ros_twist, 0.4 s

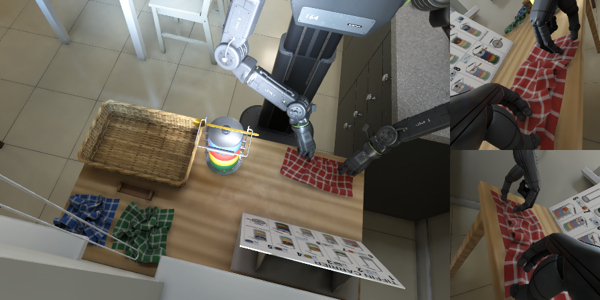R 291 61 25, 1 1 -100, 75 66 2, 25, tips 12 21 105, 20 58 106, 6 58 105, -8 34 56, -18 33 50. L 326 224 23, 1 -1 -100, -73 68 -1, 26, tips 12 -20 104, 20 -59 105, 5 -59 105, -8 -34 55, -18 -33 50. Base. Camera 842 -171 1069, -42 -5 -91, -22 97 4

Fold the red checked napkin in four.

right_twist: {linear: {x: 0.000, y: 0.000, z: -0.026}, angular: {x: -0.01, y: 0.01, z: 0.01}}
right_gripper: {position: 0.025}
right_thumb: {thumb_x: 0.000, thumb_y: 0.000, thumb_z: 0.000}
right_index: {index_x: 0.000, index_y: 0.000, index_z: 0.000}
right_middle: {middle_x: 0.000, middle_y: 0.000, middle_z: 0.000}
right_ring: {ring_x: 0.000, ring_y: 0.000, ring_z: 0.000}
right_little: {little_x: 0.000, little_y: 0.000, little_z: 0.000}
left_twist: {linear: {x: -0.001, y: 0.001, z: -0.021}, angular: {x: -0.02, y: -0.01, z: 0.00}}
left_gripper: {position: 0.026}
left_thumb: {thumb_x: 0.000, thumb_y: 0.000, thumb_z: 0.000}
left_index: {index_x: 0.000, index_y: 0.000, index_z: 0.000}
left_middle: {middle_x: 0.000, middle_y: 0.000, middle_z: 0.000}
left_ring: {ring_x: 0.000, ring_y: 0.000, ring_z: 0.000}
left_little: {little_x: 0.000, little_y: 0.000, little_z: 0.000}
cmd_vel: {linear: {x: 0.000, y: 0.000}, angular: {z: 0.000}}
